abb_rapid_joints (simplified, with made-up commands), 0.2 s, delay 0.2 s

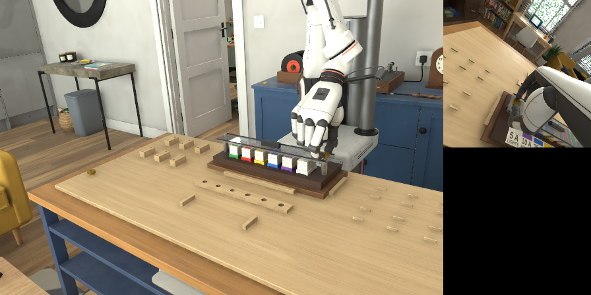R joints -35 -8 125 -48 44 50, 501 232 940, 0 0 -100, 100 -3 0, 9, tips 24 43 155, 25 85 157, 9 61 105, -14 57 93, -30 55 84. Torso joints 407. Base. Camera 1372 619 1358, -71 -60 -37, -62 78 -7
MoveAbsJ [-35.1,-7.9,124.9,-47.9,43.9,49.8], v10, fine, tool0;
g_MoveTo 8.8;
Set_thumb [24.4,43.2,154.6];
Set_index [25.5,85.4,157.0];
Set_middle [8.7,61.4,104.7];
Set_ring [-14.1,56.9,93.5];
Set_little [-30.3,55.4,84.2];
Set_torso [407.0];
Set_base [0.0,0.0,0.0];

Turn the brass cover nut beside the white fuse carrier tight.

MoveAbsJ [-38.7,-5.1,122.1,-56.0,55.0,63.4], v200, fine, tool0;
g_MoveTo 0.0;
Set_thumb [26.4,60.5,147.7];
Set_index [28.3,71.3,149.4];
Set_middle [8.8,61.5,96.6];
Set_ring [-14.0,57.1,86.4];
Set_little [-29.1,57.0,77.3];
Set_base [-0.1,0.0,0.0];
